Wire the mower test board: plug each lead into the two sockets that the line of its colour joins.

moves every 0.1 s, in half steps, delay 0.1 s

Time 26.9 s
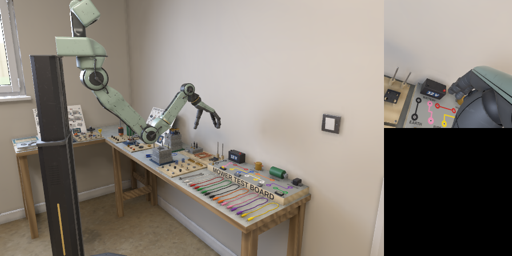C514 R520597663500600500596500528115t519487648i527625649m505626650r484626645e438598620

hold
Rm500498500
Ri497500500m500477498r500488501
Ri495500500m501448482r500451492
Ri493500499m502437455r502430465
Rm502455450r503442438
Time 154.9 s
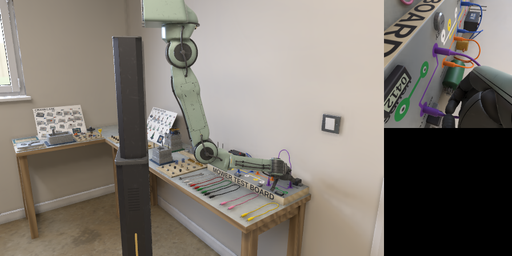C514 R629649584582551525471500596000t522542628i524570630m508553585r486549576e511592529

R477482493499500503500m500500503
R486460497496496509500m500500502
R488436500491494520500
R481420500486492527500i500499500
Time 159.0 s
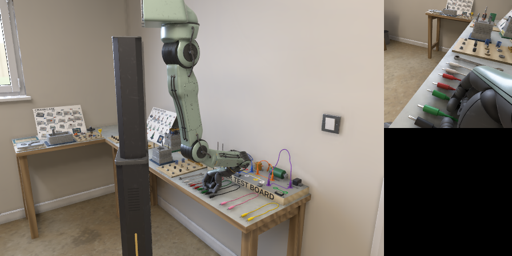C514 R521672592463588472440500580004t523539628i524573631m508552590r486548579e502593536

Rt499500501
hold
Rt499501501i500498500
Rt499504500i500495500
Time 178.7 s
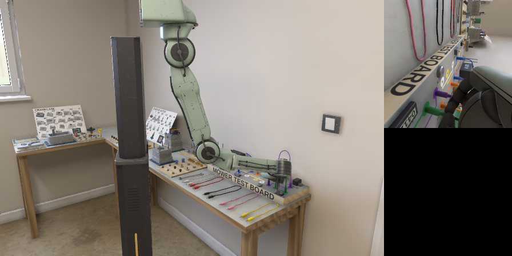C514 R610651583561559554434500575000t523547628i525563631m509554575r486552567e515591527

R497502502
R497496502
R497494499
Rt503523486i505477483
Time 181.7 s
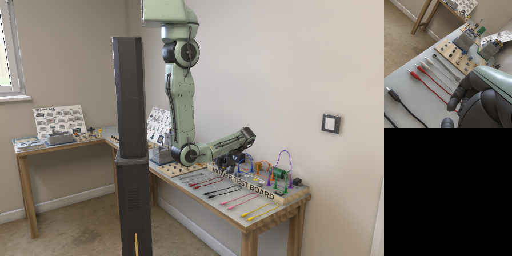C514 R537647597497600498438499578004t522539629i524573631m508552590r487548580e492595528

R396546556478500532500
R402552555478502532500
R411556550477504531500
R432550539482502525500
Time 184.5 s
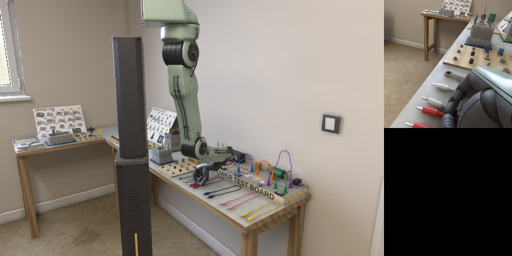C514 R505670613462588472441500581000t523546630i525563632m508552590r487548579e500593542

R499468498t500504497i501494497m500500498r500500499
R500480500t501508495i502491494m500499496r500500496
R500494500t501510494i502490493
Rm500500496r500500496
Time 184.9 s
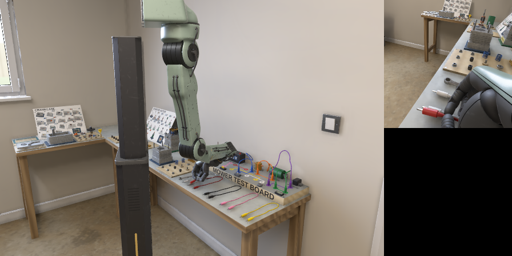C514 R505665613462588472441500581000t523546629i525563632m508552587r487548577e500593540

Ri502490494m500500496r500500497
Rm500500496r500500497
R501496502502500499500t501513493i502488492m500500496r500501497
R509478506504504491500t502520488i504481487m500500496r500501497
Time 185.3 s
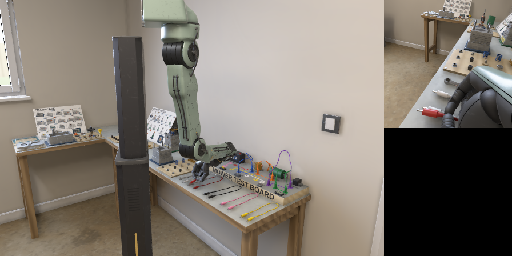C514 R505665613462588472441500581000t523546629i525563631m508552582r487548573e500593540

R517458513505508478500t504526483i505476481r500501497
R531440528510512466500m500501497
R546434540514514458500r500501498
R560438552515516456500m500501498
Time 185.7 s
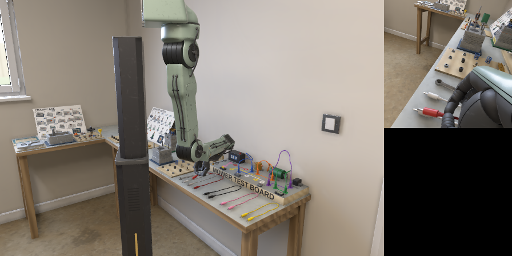C514 R512655618479596480448506585000t523547629i525562631m508553578r487550569e495594535

R569448559514516454500m500501498r500502498
R574458565514516454500
R578464567516516453500
R579468569516516453500
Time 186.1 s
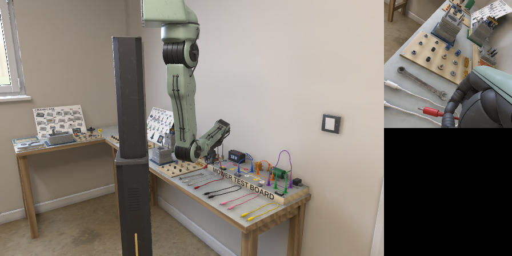C514 R529644632512599492462512592000t523547629i525562631m508554576r486552567e495594537

R579472569516516453500
R580478570516518453500
R579484569516518453500
R578494570516516450500
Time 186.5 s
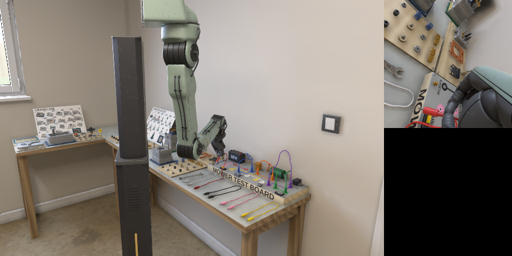C514 R548637647544590499479512597000t523547629i525562631m508554575r486552567e497593544

R574504565516516453500
R560516552514512458500t504525483
R547526542513510464500
R536532532511508468500
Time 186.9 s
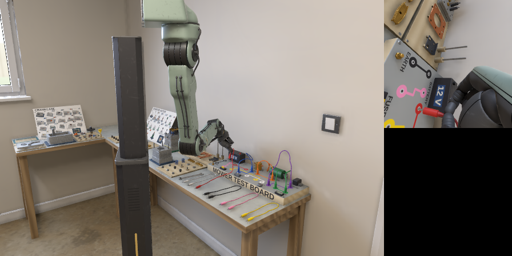C514 R564638660571571501494506600000t523547629i525562631m508554575r486552567e498591551

R526536524509504473500
R516534514506502480500
R506520506
R500508500501498497500
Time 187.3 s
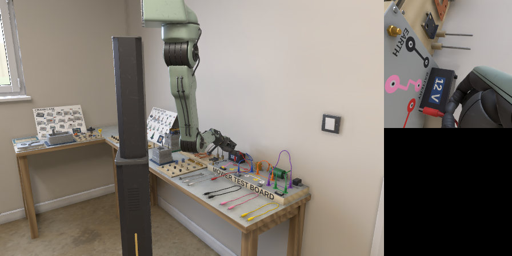C514 R570643666582557501498500600000t523547629i525562631m508554575r486552567e499590555

hold
hold
hold
R498504501
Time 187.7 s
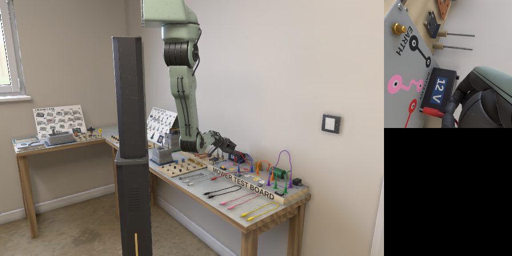C514 R570644665582557502497500600000t523547629i525562631m508554575r486552567e499590554

R497508502
R497508502
R499506498
R501508497
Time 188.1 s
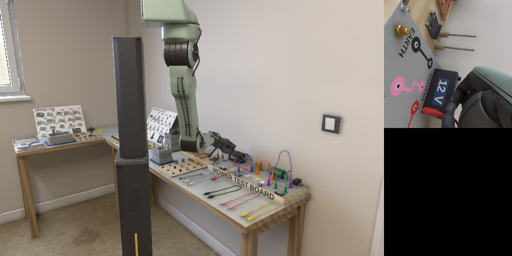C514 R569645666582557502497500600000t523547629i525562631m508554575r486552567e499590555

R500510500
R500510500
R500510500
hold
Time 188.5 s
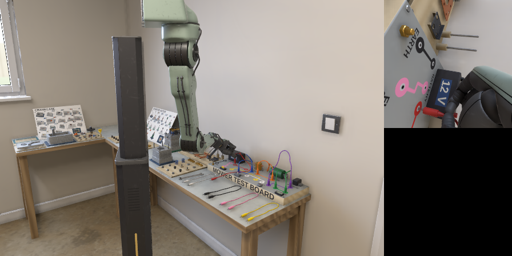C514 R569647666582557502497500600000t523547629i525562631m508554575r486552567e499590555

hold
hold
R502504499
R503506498
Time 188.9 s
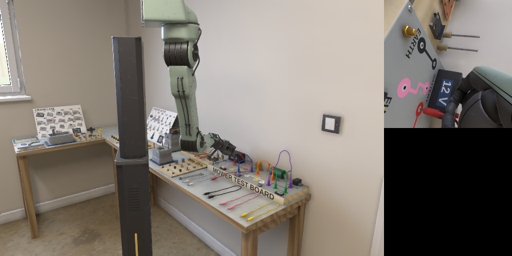C514 R569648666582557502497500600000t523547629i525563631m508554575r486552567e499590555

R503516498
R502526496
R501530495
R500534493
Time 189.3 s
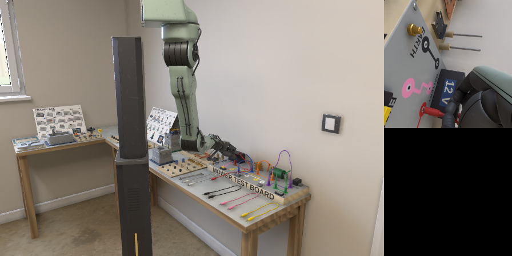C514 R570650666582557503497500600000t523547629i525563631m508554575r486552567e499589556

R500530493
hold
R500522496
R500512496
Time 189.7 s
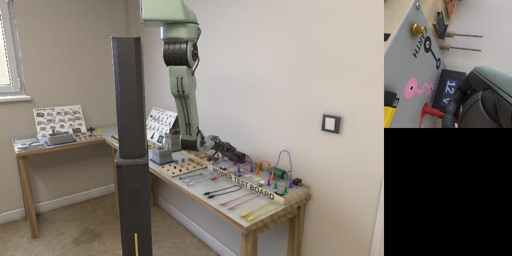C514 R570650666582557503497499600000t523547629i525563630m508554575r486552567e499589557

R501506497
R500498500
hold
hold
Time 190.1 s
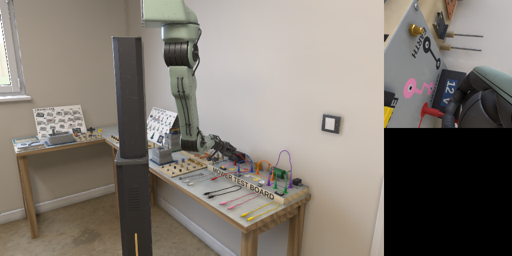C514 R570650666582557502497500600000t523547629i525563631m508554575r486552567e499589556

R497498499t503523485i505478484
Rt502516489i503485489m500500502r500499503
R496500500t501503496i501499496m500499508r500499506
R493500500t500493499i499509499m500497510r500496509
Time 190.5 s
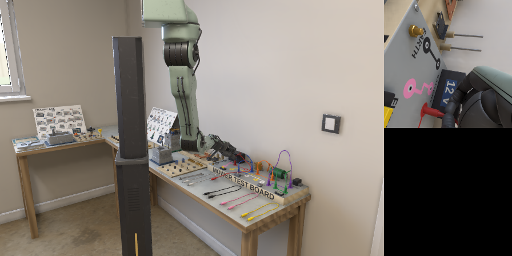C514 R569650666582557502497500600000t523547628i526563631m508553578r487551570e499589556

R480496498t499492500i498511500m500499510r500497508
R468492498t499492501m500500507r500499506
R464482494501500509500t500497501i499504501m500500503
R460470492500496519500m500501502
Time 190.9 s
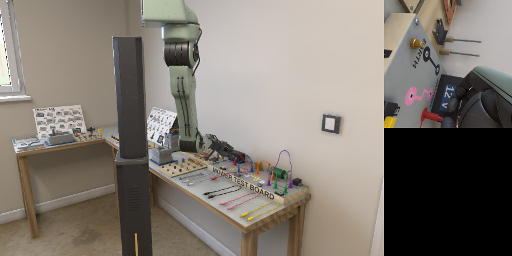C514 R563648665581559503497500600005t522539628i524574631m508552589r487548579e497591553

R455464483497494525500i500499500r500500501
R450464472496494528500
R444466466495492531500
R434480453495490538500
